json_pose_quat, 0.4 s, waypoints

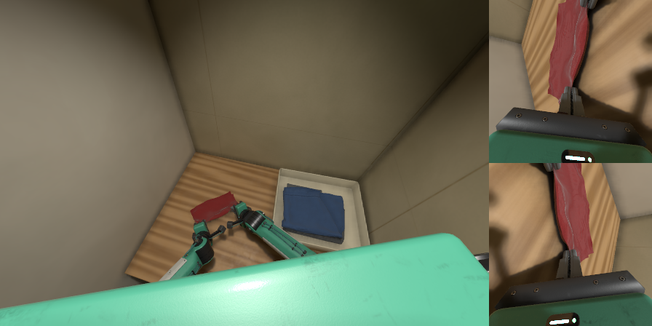R 528 -15 22, 64 41 -65, 62 21 75, 2. L 476 135 23, 76 7 -65, -62 -22 -75, 2. Base. Head -9 52. Camera 128 -11 906, 61 -9 -79, -15 -99 0
{"right": {"position": [0.528, -0.015, 0.022], "rotation": [0.171, 0.497, 0.759, 0.384], "gripper": 0.002}, "left": {"position": [0.476, 0.135, 0.023], "rotation": [0.287, -0.719, 0.554, -0.307], "gripper": 0.002}, "base": [0.000, 0.000, 0.000], "head": [-0.151, 0.902]}

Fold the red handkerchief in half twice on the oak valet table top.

{"right": {"position": [0.514, -0.006, 0.022], "gripper": 0.003}, "left": {"position": [0.461, 0.142, 0.022], "gripper": 0.005}, "head": [-0.149, 0.905]}
